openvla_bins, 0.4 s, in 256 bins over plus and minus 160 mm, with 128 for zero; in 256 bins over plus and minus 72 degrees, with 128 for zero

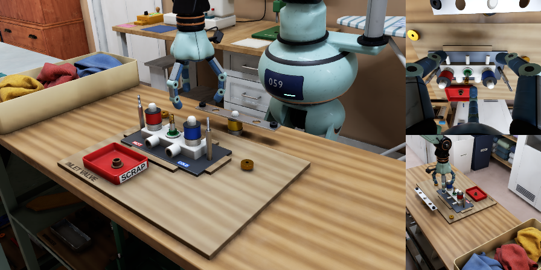R -19 -90 835, 4 88 47, 33 43 -84, 93, tips 0 -60 147, 45 26 147, -45 26 147. Base. Camera 436, -4 -88 -46

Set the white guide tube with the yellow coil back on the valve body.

160 125 148 128 128 128 110 128 137 128 118 122 118 138 122 118 128 128 128
